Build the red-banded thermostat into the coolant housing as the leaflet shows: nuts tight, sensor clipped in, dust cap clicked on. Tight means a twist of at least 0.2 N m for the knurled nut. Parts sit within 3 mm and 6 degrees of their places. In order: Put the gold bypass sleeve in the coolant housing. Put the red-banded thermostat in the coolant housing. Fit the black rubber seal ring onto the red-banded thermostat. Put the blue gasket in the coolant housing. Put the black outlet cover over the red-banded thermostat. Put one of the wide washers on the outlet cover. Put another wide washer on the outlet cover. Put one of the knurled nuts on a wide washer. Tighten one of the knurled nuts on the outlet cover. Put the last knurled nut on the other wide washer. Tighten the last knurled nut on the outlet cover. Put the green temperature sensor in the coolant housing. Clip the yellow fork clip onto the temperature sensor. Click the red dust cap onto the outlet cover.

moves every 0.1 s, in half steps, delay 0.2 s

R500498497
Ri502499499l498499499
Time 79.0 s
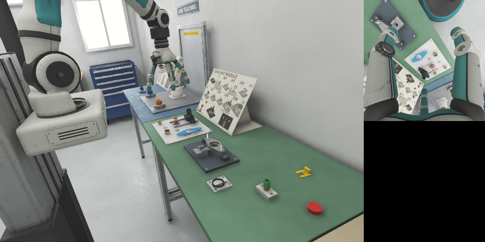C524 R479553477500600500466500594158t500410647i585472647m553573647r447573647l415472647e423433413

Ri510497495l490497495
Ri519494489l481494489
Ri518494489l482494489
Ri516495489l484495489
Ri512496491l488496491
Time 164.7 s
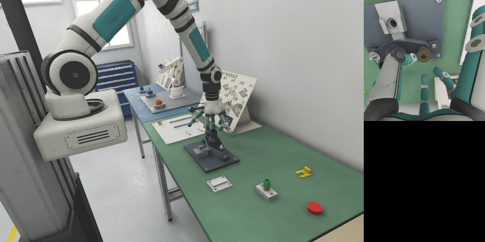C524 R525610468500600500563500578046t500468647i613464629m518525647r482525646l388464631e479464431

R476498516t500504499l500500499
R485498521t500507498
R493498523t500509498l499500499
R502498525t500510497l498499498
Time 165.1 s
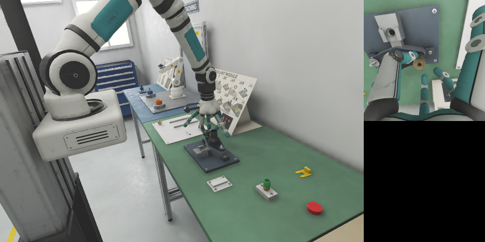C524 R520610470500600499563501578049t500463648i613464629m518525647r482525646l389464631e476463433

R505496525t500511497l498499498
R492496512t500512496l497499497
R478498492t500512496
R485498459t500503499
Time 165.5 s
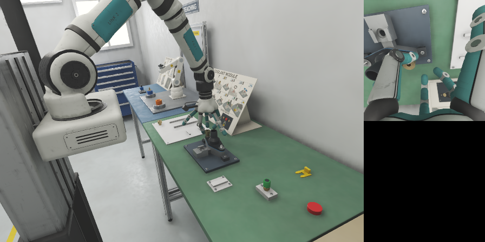C524 R519610475500600500563500577043t500471646i613464629m518525647r482525646l390464631e475464435

R502496439t500496501
R508496454t500494502
R504498483t500495502
Rt500498501
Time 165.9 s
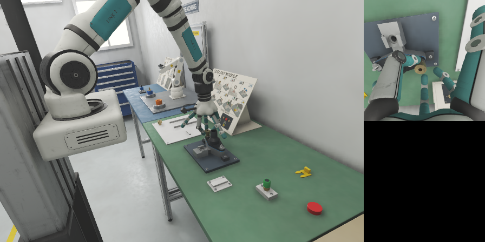C524 R518610466500600500563500578043t500472646i613464629m518525647r482525646l389464631e476461431

hold
hold
hold
R532498496
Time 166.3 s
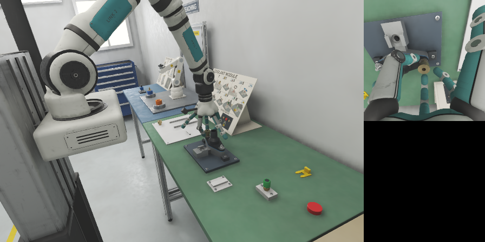C524 R518610466500600500563500578045t500470647i613464629m518525647r482525646l389464631e476461431

R559498498
R542498509
R504498517
R478498513
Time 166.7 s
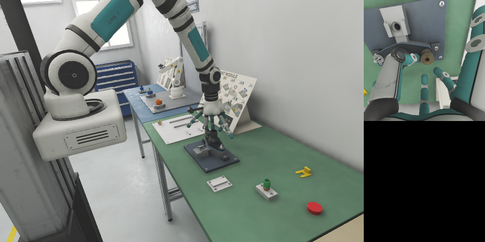C524 R526610467500600500563500577045t500470647i613464629m518525647r482525646l389464631e479464430

R473498504
R468498507
R473498516
R483498523t500505498
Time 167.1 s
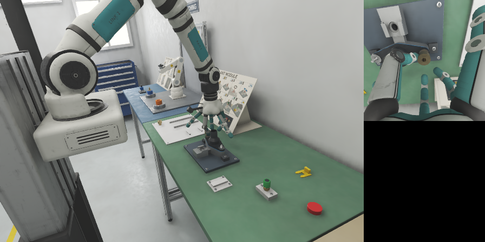C524 R522610468500600500563500578048t500465648i613464629m518525647r482525646l389464631e477463432

R493498523t500508498
R502498525t500509497
R506498524t500511497
R492496512t500512496
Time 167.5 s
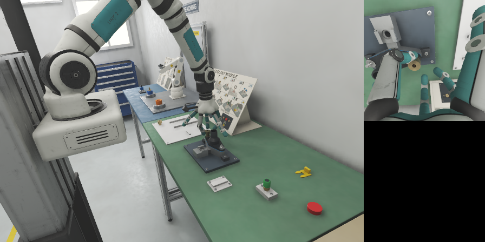C524 R519611473499600499563501578049t500463648i613464629m518525647r482525646l389464631e476464434

R478496492t500511496
R485498459t500504498
R508498438t500497501
R542498454t500495502
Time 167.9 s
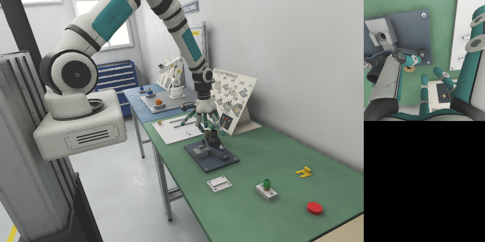C524 R517610471500600500563500577041t500475644i613464629m518525647r482525646l389464631e475462433

R564498483t500495502
R540500508t500497501
R500498518
R477496515
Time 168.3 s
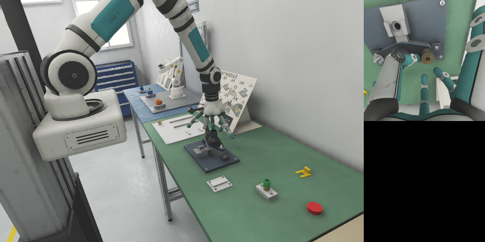C524 R526611466500600500563500577045t500469647i613464629m518525647r482525646l389464631e480464430

R473496504t500501500
R469498505
R474498515t500504499
R483498523t500506498
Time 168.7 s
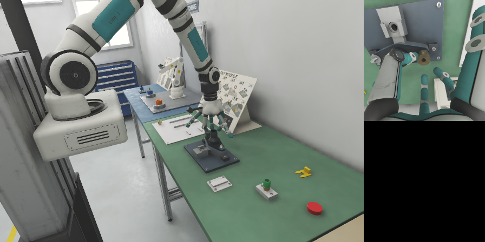C524 R522610468500600500563500578048t500465648i613464629m518525647r482525646l389464631e477463432

R494498526t500508498
R502498525t500509497
R506496524t500511497
R494496510t500512496
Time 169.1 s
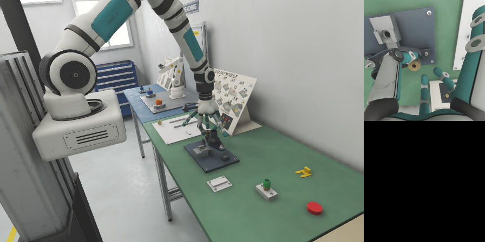C524 R519611473499600499563501578049t500464648i613464629m518525647r482525646l389464630e476464434

R478498492t500511496
R484498460t500503499
R508496438t500496501
R543496452t500494502
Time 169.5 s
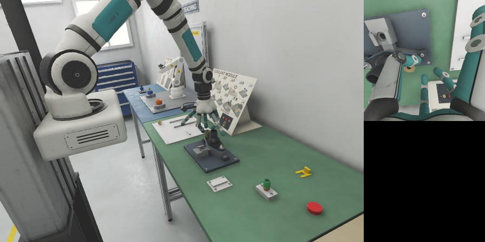C524 R517611471500600500563500577041t500475644i613464629m518525647r482525646l388464630e475462434

R562498482
R539500510
R502500520
R478498513
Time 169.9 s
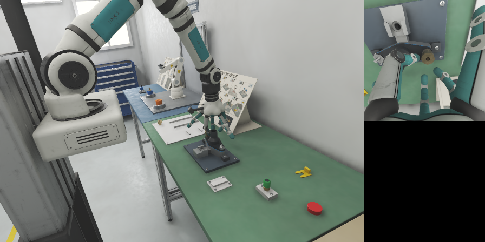C524 R526611467500600500563500577045t500470646i613464629m518525647r482525646l388464630e480464430

R472496502
R468498507t500501500
R473498516
R485498521t500506499
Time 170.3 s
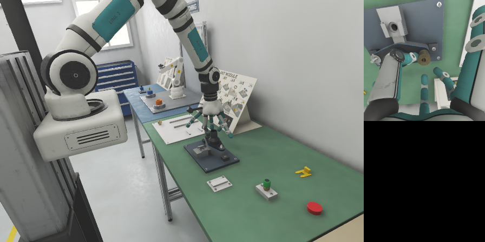C524 R522611468500600500563500578048t500465648i613464629m518525647r482525646l388464630e477463432

R495498525t500508498
R502498525t500509497
R506498524t500511496
R492496512t500512496
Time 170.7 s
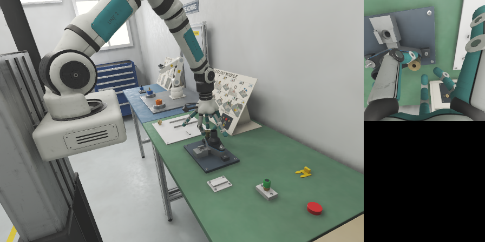C524 R519611473499600499563501578049t500463649i613464629m518525647r482525646l388464630e476464434

R478496492t500511496
R485498459t500504499
R502498439t500497501
R508498454t500495502
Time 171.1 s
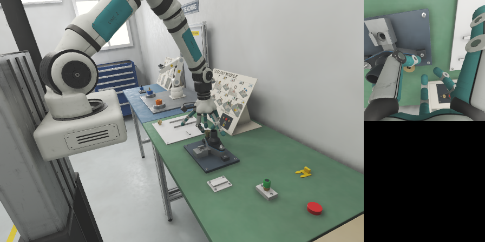C524 R517611471500600500563500577041t500475644i613464629m518525647r482525646l388464630e475463434

R504498483t500495502
R500498497t500497501
hold
hold
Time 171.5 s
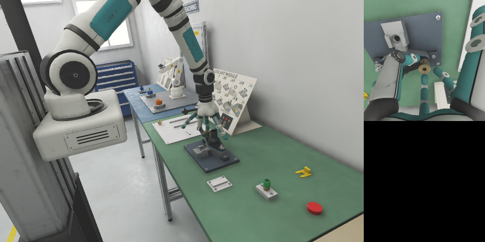C524 R518611466500600500563500578045t500470647i613464629m518525647r482525646l388464630e476461431

hold
R532498496
R561498499
R542498509
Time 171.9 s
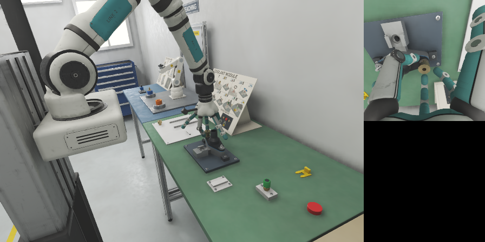C524 R520611466500600500563500578045t500469647i613464629m518525647r482525646l388464630e477462431

R501498517
R478498513
R473498504
R469498508
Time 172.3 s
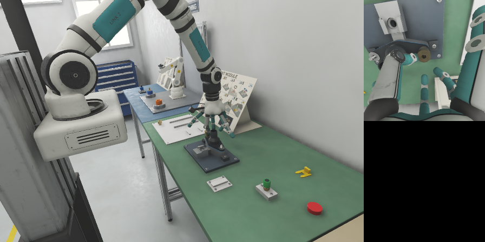C524 R525611468500600500563500578046t500468647i613464629m518525647r482525646l388464630e479464431

R473498516t500504499
R485498521
R493498523t500508498
R502498525t500510497
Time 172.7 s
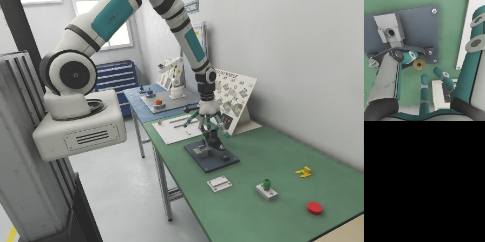C524 R519611470500600499563501578049t500464648i613464629m518525647r482525646l388464630e477464433

R506496524t500511496
R492496512t500512496
R478498492t500511496
R485498459t500504499
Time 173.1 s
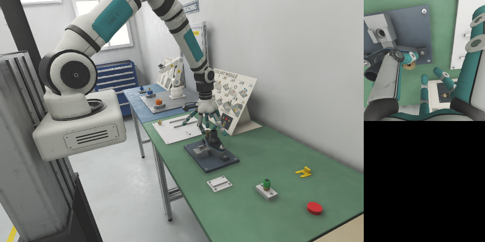C524 R519611475500600500563500577044t500471646i613464629m518525647r482525646l388464630e476464435

R508496438t500497501
R542496454t500494502
R564498483
R540500508
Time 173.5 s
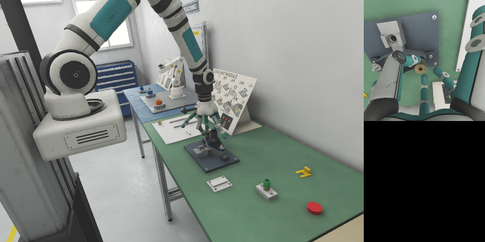C524 R521611466500600500563500577043t500472646i613464629m518525647r482525646l388464630e477462431

R503498518
R477498515
R472498502
R468498507
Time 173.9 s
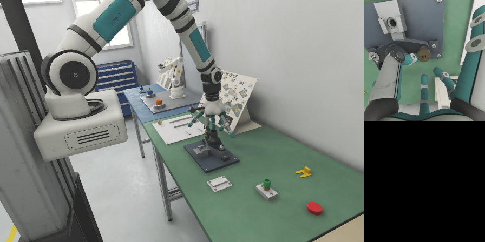C524 R525611468500600500563500578045t500469647i613464629m518525647r482525646l388464630e479464431

R473498516
R483498523t500506499
R493498523t500508498
R502498525t500510497
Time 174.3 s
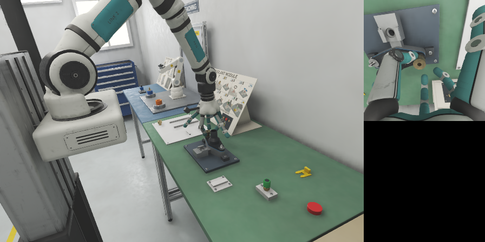C524 R519611470500600499563500578049t500463648i613464629m518525647r482525646l388464630e477464433

R506498524t500511497
R492496512t500512496
R478496492t500511496
R485498459t500505498
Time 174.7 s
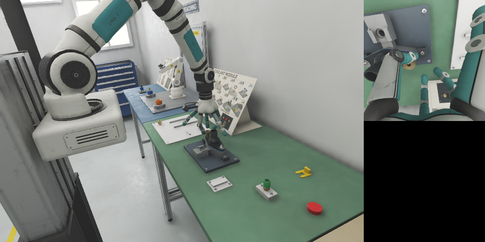C524 R519611475500600500563500577044t500471646i613464629m518525647r482525646l388464630e476464435

R508498438t500497501
R542498454t500495502
R564498483t500495502
R539500507t500497501
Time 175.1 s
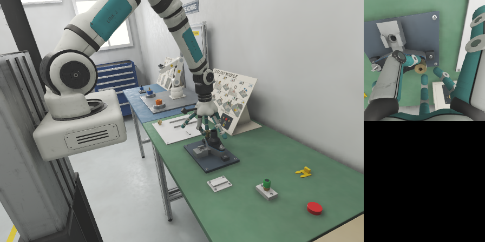C524 R521611466500600500563500577043t500472646i613464629m518525647r482525646l388464630e478463431

R500498518
R477496515
R473496504
R471498507t500502499
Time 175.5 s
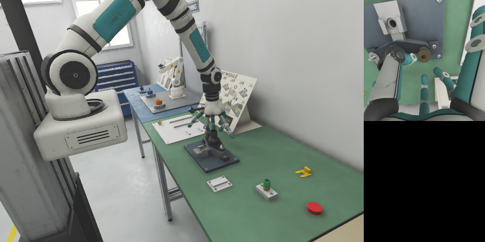C524 R525611468500600500563500578046t500468647i613464629m518525647r482525646l388464630e479464431

R474498515t500504499
R482498521t500506498
R492498525t500508498
R502496525t500510497
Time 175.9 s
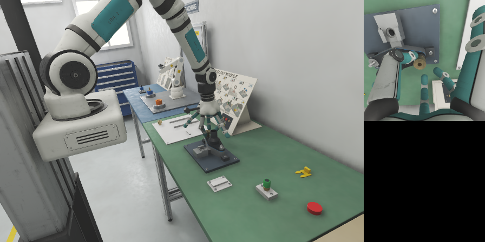C524 R519611470500600499563500578049t500464648i613464629m518525647r482525646l388464630e477464433

R506496524t500511497
R492496512t500512496
R480496493t500512496
R484498460
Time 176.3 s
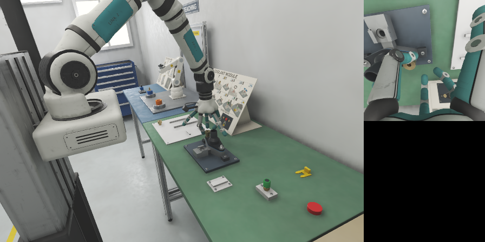C524 R519611475500600500563500577044t500471646i613464629m518525647r482525646l388464630e476464435

R502498439t500497501
R509498452t500494502
Rt500494502
Rt500497501
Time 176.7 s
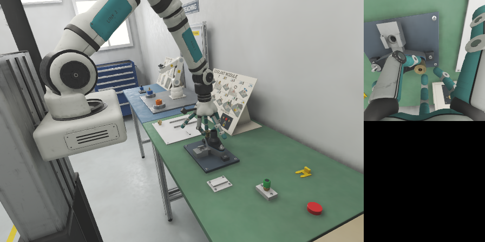C524 R518611466500600500563500578043t500472646i613464629m518525647r482525646l388464630e476462431

hold
hold
hold
R500496497500474500500t500503500m498497500r501497500l499500499
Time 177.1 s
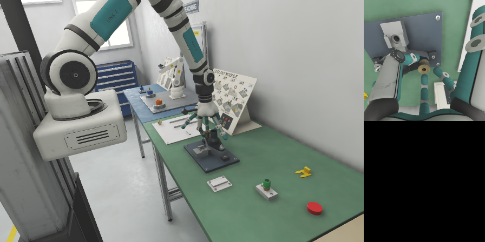C524 R518611466500600500563500578045t500469647i613464629m518525647r482525646l388464630e476462431

R498496496500444500500t500505500m497496500r502496500
R498496496500434500500t500505500
R498496496500438500500t500502499i500500501m498497499
R498496499500460500500t500508496i498500502m495493496r505494497l500499500
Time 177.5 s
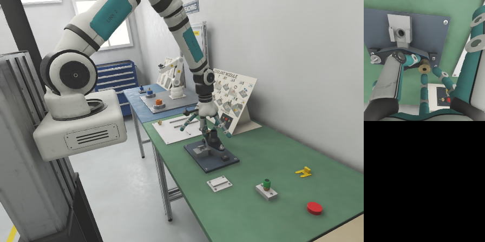C524 R518611465500600500535500594037t500474647i613464629m515521647r484522646l389464631e476461431

R498498499t500500501i500500501m500499500r500501500l498499498
Rt500504499i498500502m498497499r502497499l499500499
Rt500507497i495502505m496495497r504495497l502501502
Rt500508501i500500499m496495500r503495500l499500498
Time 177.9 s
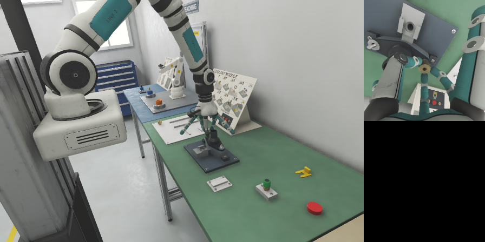C524 R518611466500600500518500598030t500477646i613463629m513518646r486520645l389464631e476461431

Rt500511499i502499498m494492496r505493498
Rt500517492m493490493r507490493
Rt500522487r507490493
Rm493490493
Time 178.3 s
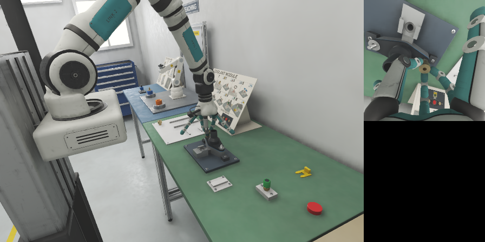C524 R518610465500600500518500598022t500482647i613463629m511516645r489516645l391465633e476461431

Rt500520488m493489493
Rt500519488
Rr506489493
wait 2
R500498500501532498500
R500498500501564498500
R500498500501576498500
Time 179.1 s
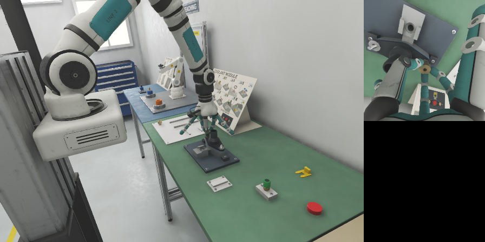C524 R518611465500600499521501598021t500484646i613463629m511516645r489516644l391465633e476461431

R500498500503576500500
R500498500503578500500
R500498500500578500500
R500498503500578500500
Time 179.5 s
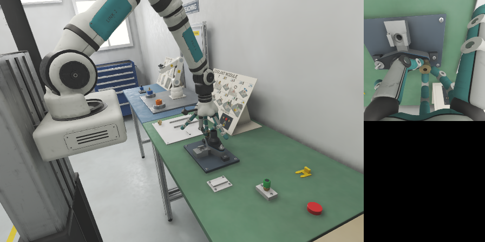C524 R518611465500600500569500573021t500484646i613463629m513516645r491517644l391465633e476461431

R500498503501578498500
R500498503501578498500
R502498501501574498500
R503496500501548498500
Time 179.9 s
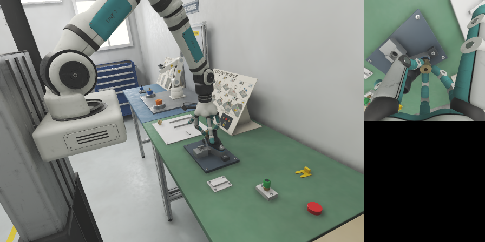C524 R517611465500600500597500524021t500484646i613463629m516513645r491517644l391465633e476461431

R504496498
hold
hold
Rt500510495m494497497r501493497l499500500
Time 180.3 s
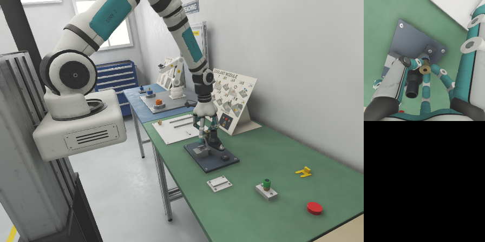C524 R517611465500600499600500497022t500484646i613463629m517511644r493519644l391465633e476461431

R504496498503496500500t500501500m499500500r500499500
R504496498503474500500t500499500m500501500r499500500
R503498500501450498500m500501500r499501500l501500501
R501498498498436499500t500500499m500501500l502500502
R501498498500438500500m501502500r499502500l502500502
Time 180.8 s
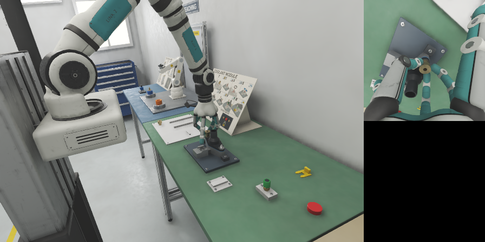C524 R518611465500600500599500510025t500481647i613463629m518512644r493519644l391465633e476461431

R500498497500462500500t500500499l499500500
R500498497501486498500m500501500
Rt500501498m499499500r500499500
R498498499500500500500r501499500
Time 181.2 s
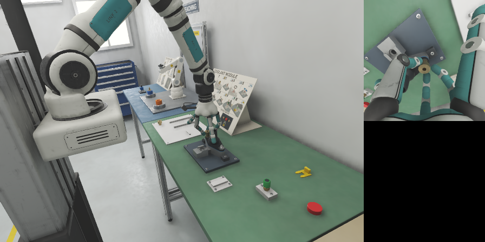C524 R518611465500600500590500545028t500479647i613463629m519513644r492521644l393465634e476461431

Rr502498500
Rt500502499
Rt500498501m495506503r493500503l496498496
Rm493504502r494498503
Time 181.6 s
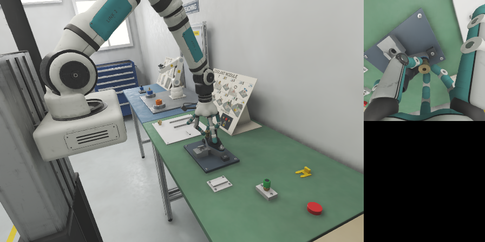C524 R518611466500600500589500545026t500479645i613463629m518512644r493520644l391465633e476461431

Rm494502501r496497502
Rm496497500r501496500
Rm497496500r503496500
Rm500501500r503496500
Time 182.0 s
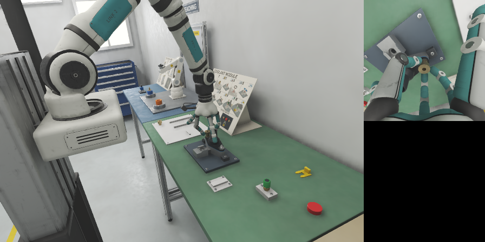C524 R518611466500600500589500545026t500477646i613463629m512516647r488517646l388463629e476461431

R498498496m499499499r500499500
Rt500507497i499501501m495494496r503495496l502501502
Rt500514493i496502504m491488493r507490493l504502504
Rt500514492i493502506m491487492r508489492l506502505
Rt500514492i494502505m490487491r508488492l506502505
Ri494502505l506502505
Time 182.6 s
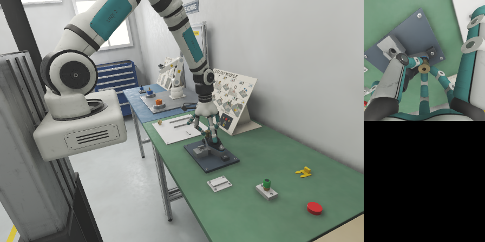C524 R518611466500600500589500545021t500480645i611464631m511515646r489515646l390464631e476461431

Ri494502505l506502505
Rt500516491i494502505m489485490r510487491l506502504
Rt500518489i494502504m487484488r511486489l506502504
R498496496500502500500t500520488i497501502m486482487r512484488l507502504
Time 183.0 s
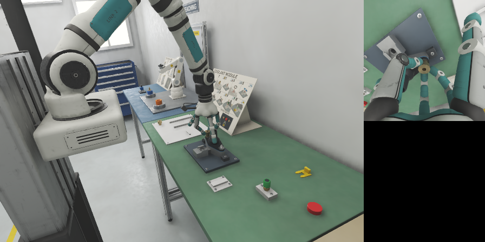C524 R518611466500600500589500545021t500480645i603466637m511514646r489515646l397467637e476461431

R498496496500508500500l507502504
R498496496500516500500i498501501l507502504
R498496496500520500500l507502503
R498496496500520500500
